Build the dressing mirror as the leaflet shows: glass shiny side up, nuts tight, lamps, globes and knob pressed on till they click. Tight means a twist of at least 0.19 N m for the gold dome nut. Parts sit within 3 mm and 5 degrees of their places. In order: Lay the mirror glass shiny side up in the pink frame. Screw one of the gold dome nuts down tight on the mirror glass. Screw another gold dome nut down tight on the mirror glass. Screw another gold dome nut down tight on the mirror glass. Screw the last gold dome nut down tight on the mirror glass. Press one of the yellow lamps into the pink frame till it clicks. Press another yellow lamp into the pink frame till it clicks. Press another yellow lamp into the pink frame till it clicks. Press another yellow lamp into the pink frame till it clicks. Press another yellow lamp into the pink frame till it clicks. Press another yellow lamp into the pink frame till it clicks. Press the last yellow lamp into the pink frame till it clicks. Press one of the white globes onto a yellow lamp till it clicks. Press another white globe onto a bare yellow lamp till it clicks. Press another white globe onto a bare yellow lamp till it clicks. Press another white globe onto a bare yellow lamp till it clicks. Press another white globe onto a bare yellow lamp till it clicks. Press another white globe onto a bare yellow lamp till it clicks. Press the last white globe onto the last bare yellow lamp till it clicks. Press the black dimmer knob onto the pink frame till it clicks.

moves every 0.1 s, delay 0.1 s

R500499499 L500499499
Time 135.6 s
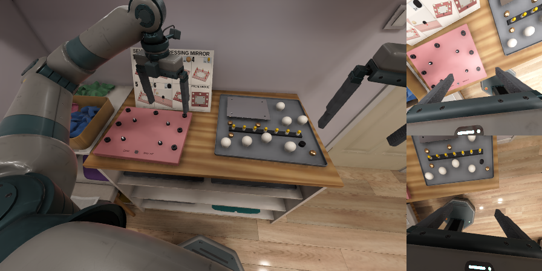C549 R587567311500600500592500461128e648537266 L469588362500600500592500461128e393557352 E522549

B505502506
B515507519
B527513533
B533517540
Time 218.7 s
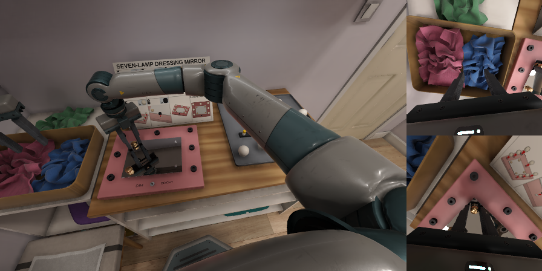C549 R428629351500600500567500574033e514558353 L357605331500600500590500543060e340556249 E481549

R501499499500457500500
hold
R501499499501493500500
R501499499501498500467
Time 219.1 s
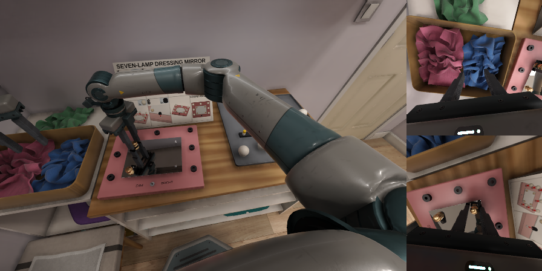C549 R428629351500600500526500597033e513558353 L357605331500600500590500543060e340556249 E481549

hold
hold
hold
R501499499500504500500
R501499499500523500500
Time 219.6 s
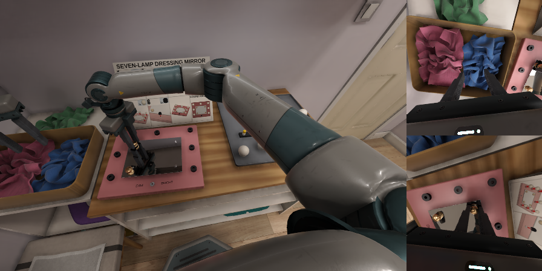C549 R428629351500600501525499597024e513557353 L357605331500600500590500543060e340556249 E481549

R501499499500545500500
R501499499500561501500e499508499
R501499499500566501500
R501499499500568501500
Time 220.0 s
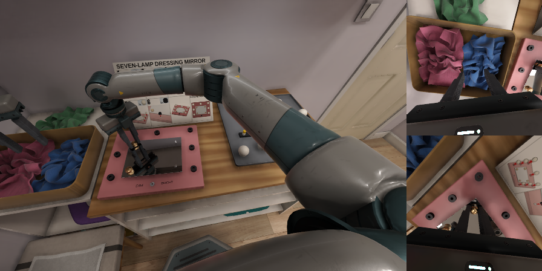C549 R428629352500600501571499570024e513558353 L357605331500600500590500543060e340556249 E481549

R501499499500568500500
R501499499500568500500
R501499499500568501500
R501499499500568501500
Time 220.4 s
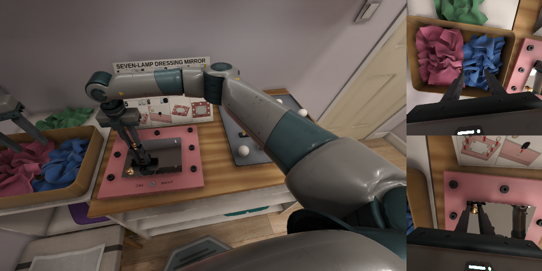C549 R428629352501600501600500495024e513560353 L357605331500600500590500543060e340556249 E481549

R501499499500568501500
R501499499500568501500
R501499499500568501500
R501499499500568501500
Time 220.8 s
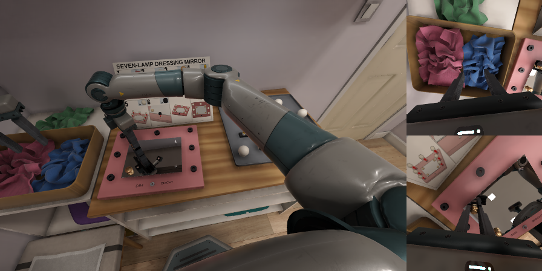C549 R428629352501600500564500423024e513561353 L357605331500600500590500543060e340556249 E481549

R501499499500568501500
R500499499500568501500e498510498
R500499499500568500500
R500499499501568500500
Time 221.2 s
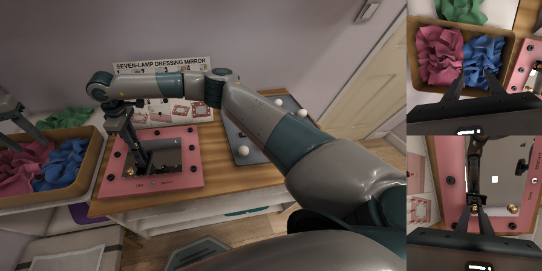C549 R428629351500600500486500401024e513563352 L357605331500600500590500543060e340556249 E481549

R500499499501568500500
R501499499501568501500
R501499500501568501500
R501499500500568500500
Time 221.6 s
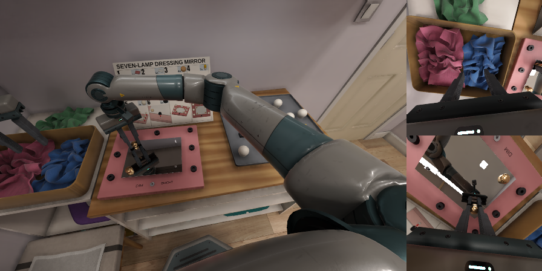C549 R428629351500600500418500443024e513566352 L357605331500600500590500543060e340556249 E481549

R501499500500568500500
R501499500500568500500
R501499500500568500500e497513496
R501499500500568500500
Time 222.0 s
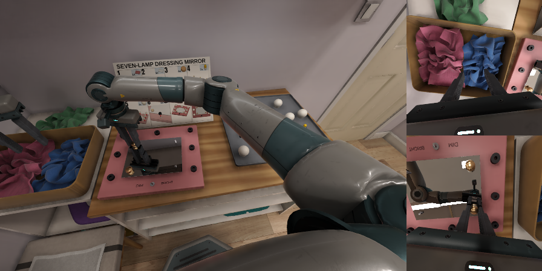C549 R428629351500600500402500522024e513569351 L357605331500600500590500543060e340556249 E481549

R501499500500568500500
R501499500500568500500
R501499500501564500500
R501499500500545500500
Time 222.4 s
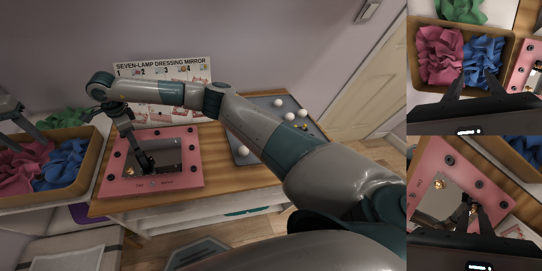C549 R428629352500600500450500587024e512573350 L357605331500600500590500543060e340556250 E481549

R501499499500523500500
hold
hold
hold
